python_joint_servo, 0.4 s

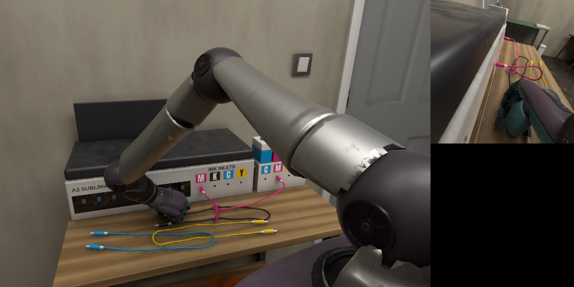R joints -2 76 28 70 103 -76 1, 636 32 797, 39 -16 -91, -38 -92 0, 4, tips 18 33 107, 18 61 108, 6 43 74, -10 40 66, -21 39 60. Torso joints 726. Base. Camera -62 277 1296, 82 -45 -35, -48 -88 2
arm.servo_j([-0.034, 1.319, 0.496, 1.213, 1.800, -1.326, 0.019])
arm.gripper.move(0.004)
arm.move_thumb(0.018, 0.033, 0.107)
arm.move_index(0.018, 0.061, 0.108)
arm.move_middle(0.006, 0.043, 0.074)
arm.move_ring(-0.010, 0.040, 0.066)
arm.move_little(-0.021, 0.039, 0.060)
torso.move(0.726)
base.move(0.000, 0.000, 0.000)

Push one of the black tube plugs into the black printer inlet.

arm.servo_j([-0.054, 1.351, 0.503, 1.143, 1.872, -1.412, 0.109])
arm.move_thumb(0.017, 0.033, 0.107)
arm.move_middle(0.007, 0.043, 0.073)
arm.move_little(-0.021, 0.039, 0.059)
